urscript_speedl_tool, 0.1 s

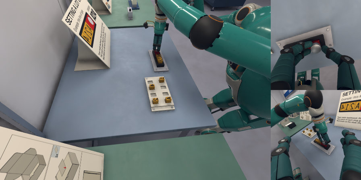R 221 264 779, -55 23 -80, -77 23 60, 126, tips 0 -75 146, 12 74 147, -12 74 147. L 126 428 677, 1 100 1, 23 -1 97, 24, tips 0 23 145, 12 -16 145, -12 -21 147. Base. Camera 495, 0 77 64, 100 0 0

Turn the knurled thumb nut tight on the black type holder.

speedl(in_tool([0.000, 0.000, 0.000, 0.00, 0.00, 0.00]), a=5) # right
rq_move(0) # right
set_thumb([0.000, 0.000, 0.000]) # right
set_index([0.000, 0.000, 0.000]) # right
set_middle([0.000, 0.000, 0.000]) # right
speedl(in_tool([0.000, 0.000, 0.000, -0.02, -0.01, -1.99]), a=5) # left
rq_move(208) # left
set_thumb([0.000, 0.000, 0.000]) # left
set_index([0.000, 0.000, 0.000]) # left
set_middle([0.000, 0.000, 0.000]) # left
set_base([0.000, 0.000, 0.00])
